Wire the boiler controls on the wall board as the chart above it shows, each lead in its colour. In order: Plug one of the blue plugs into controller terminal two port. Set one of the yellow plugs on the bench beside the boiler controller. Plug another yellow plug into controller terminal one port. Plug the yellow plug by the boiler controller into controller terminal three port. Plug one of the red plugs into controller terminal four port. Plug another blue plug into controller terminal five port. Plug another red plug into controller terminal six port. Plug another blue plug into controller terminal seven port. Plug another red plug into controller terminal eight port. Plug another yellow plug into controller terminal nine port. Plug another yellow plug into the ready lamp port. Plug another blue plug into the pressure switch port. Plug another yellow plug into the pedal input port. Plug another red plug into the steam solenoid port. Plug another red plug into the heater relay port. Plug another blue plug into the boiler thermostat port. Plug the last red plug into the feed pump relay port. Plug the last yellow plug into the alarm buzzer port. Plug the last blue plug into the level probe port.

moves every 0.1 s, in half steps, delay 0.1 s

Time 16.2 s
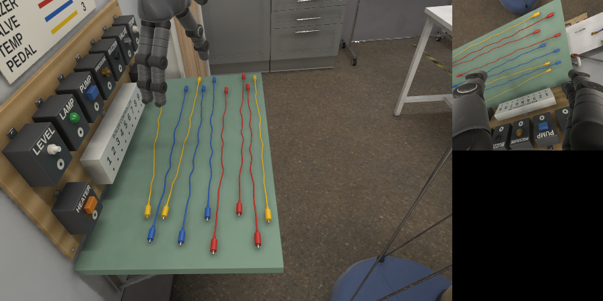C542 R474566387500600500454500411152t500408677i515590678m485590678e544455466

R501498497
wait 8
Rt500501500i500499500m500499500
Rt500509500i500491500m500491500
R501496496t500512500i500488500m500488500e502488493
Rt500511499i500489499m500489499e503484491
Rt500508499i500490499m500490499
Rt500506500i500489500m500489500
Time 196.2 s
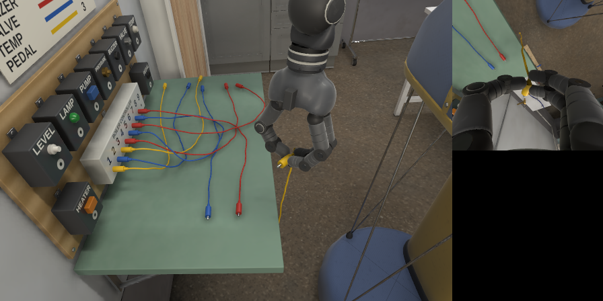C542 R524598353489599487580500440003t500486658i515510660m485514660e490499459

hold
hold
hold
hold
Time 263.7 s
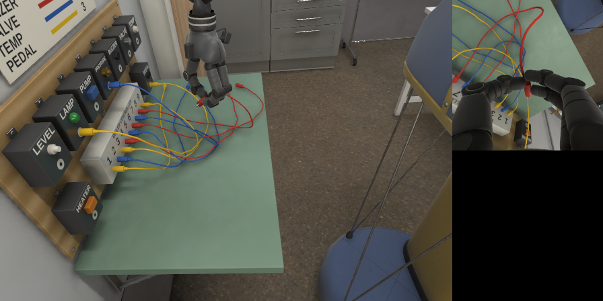C542 R481600416492599493566500425001t500486658i515503659m485516661e520479518

R455464579503538501500t500514492i500490494m500487493e540490543
R453468579500538500500t500512493i500491495m500487494e540496543
R451472580500538500500t500513492i500490494m500486493
R449476581501538502500i500491494m500487493
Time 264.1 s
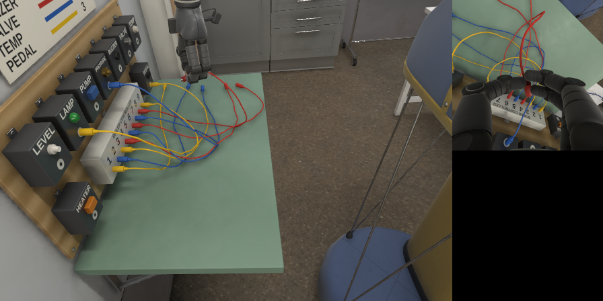C542 R471593433490599495543500410001t500486658i515503660m485516661e529476528

R447478579501536502500i500490494m500486493
R447478579503536501500t500515491i500489493m500485492e519502519
R446480577503536501500t500514492i500490494m500486493e515500514
R440482573501534502500t500515491i500489493m500485492e510502509
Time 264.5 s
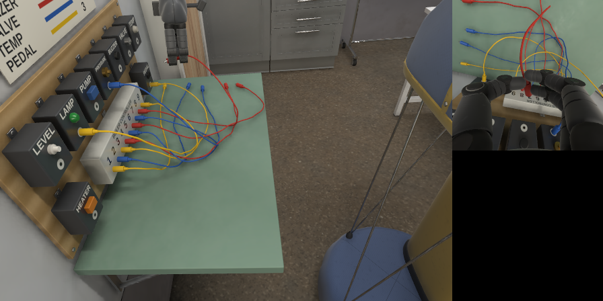C542 R460589451489599498516499401001t500486658i515503660m485516661e535477534

R434492554501526502500t500517489i500487492m500483491
R431502532503516501500i500488492m500484491
R439508512i500487492
R451506500m500483491
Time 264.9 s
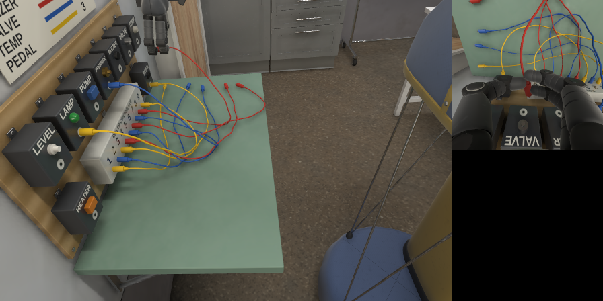C542 R446588464489599500497499400001t500486658i515503660m485516661e534477533

R475502496
Rt500515491i500489493m500485492
Rt500513492i500491494m500487493
hold
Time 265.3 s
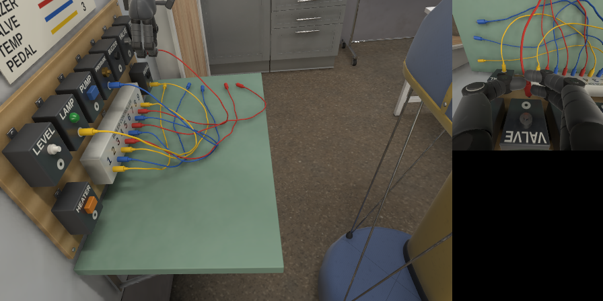C542 R439589464489599501496500400001t500486658i515503660m485516661e531478530

hold
hold
R501498497
hold
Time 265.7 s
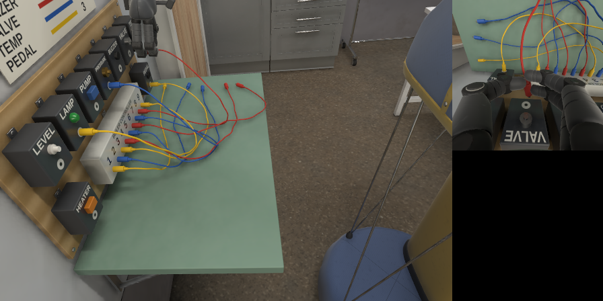C542 R439589464488599501497500400001t500486658i515503660m485516661e531478530

hold
hold
R497496497498508501500
R492496496498514501500
R488496496497520499500e491504492
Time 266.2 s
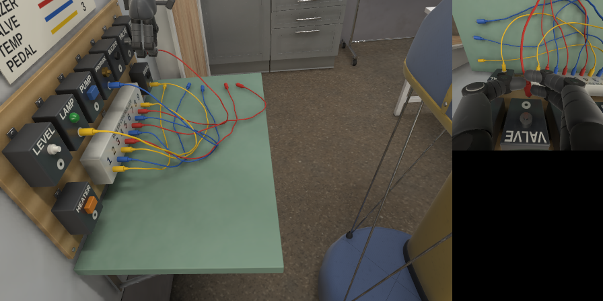C542 R438589464488599500494500400001t500486659i515503660m485516661e530479530

R484496497497522499500e487504487
R480496498497516499500e485506486
R478496499498510501500e485506486
R480496498
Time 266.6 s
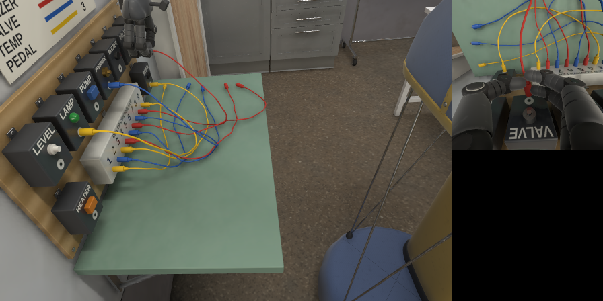C542 R434589464489599500481498402001t500486659i515503660m485516661e528479528

R482498498
R482496498t500514492i500490494m500486493
R480496498t500515491i500488493m500485492
R482498498t500517489i500487492m500483491
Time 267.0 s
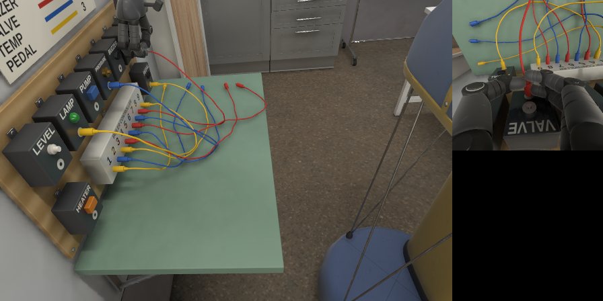C542 R431589464489599500479498402002t500486659i515503660m485516661e526479526

R487498498t500518488i500487491
Rm500483490
hold
hold
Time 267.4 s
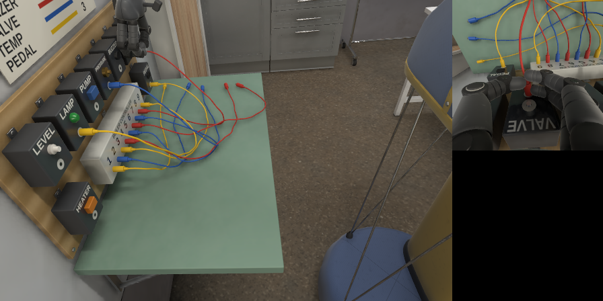C542 R430589464488599500480497402001t500486659i515503660m485516661e526479526

R497498497t500518489i500487492
R501498497t500512492i500494495m500488493
R502498499t500501498i500508499m500498497
R503496501t500493500i500513500m500504499
R503496501t500491500i500515500m500505499
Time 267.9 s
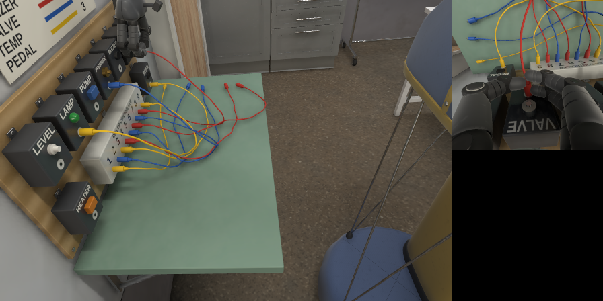C542 R430589464488599499480497402003t500486658i515505659m485516661e527480526

R504494501501502497500t500491501i500513501m500505499
R516488499t500497500i500507501
R533478497e511488507
R558464497t500501500e533458516
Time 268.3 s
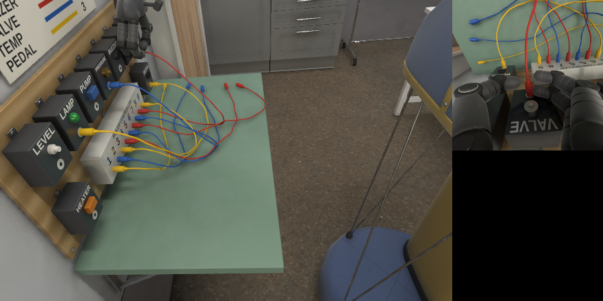C542 R431588465488599500479497402022t500476659i515521660m485522660e527479527

R581454502500502500500m500499500e548454528
R595464519500508500500e558478546
R599488536501512497500e562504559
R593522549501516496500e559528562
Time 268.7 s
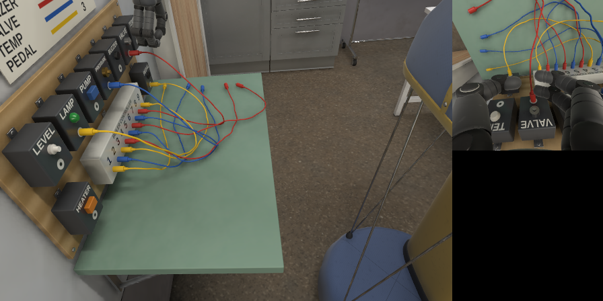C542 R446581466488599500477498403022t500477659i515521660m485522660e538471534

R584548554499518496500t500496500i500504500m500504500e556538559
R577564554499520498500
R578566550502518499500
R578568550501518497500
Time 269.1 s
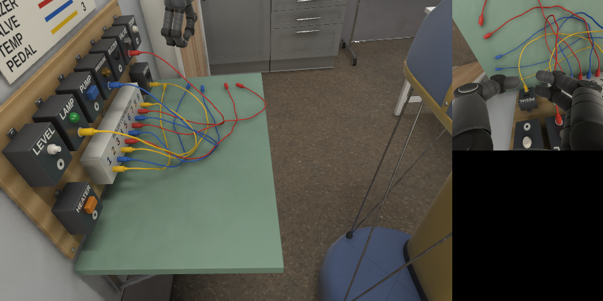C542 R464590478489599502464498407027t500474659i515524660m485524660e551477547

R575568548501518497500
R574572549502518499500e558546546
R571572548500516500500e558546542
R572570550500516500500e560552539
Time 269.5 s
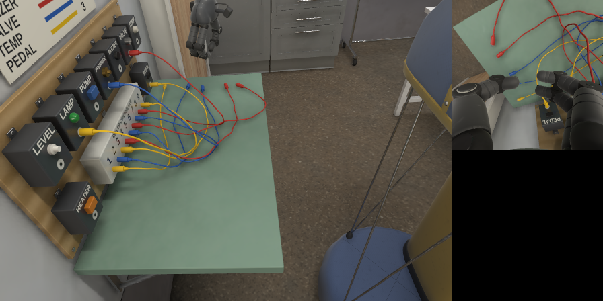C542 R480605488490599504452499412029t500473659i515525660m485525660e562488557

R574572549502518499500e561550538
R571572548502518499500e563548536
R571572548500516500500e566550533
R566572545500514500500
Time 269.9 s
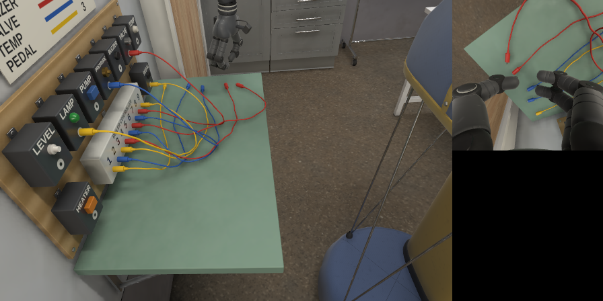C542 R496621499491599505442499419029t500473659i515525660m485525660e575497565

R557574538500514500500
R534564520
R515550506e506536504
R504526499502500499500e501530502
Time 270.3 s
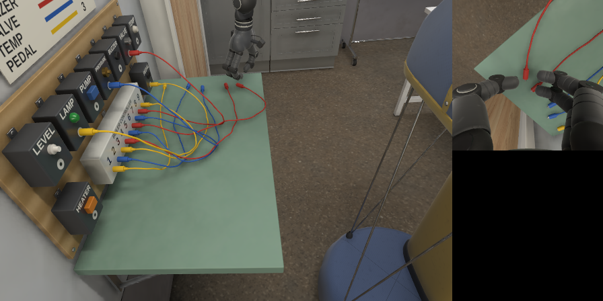C542 R507637507491599506434499425029t500473659i515525660m485525660e585506569

Re503514501
hold
hold
hold
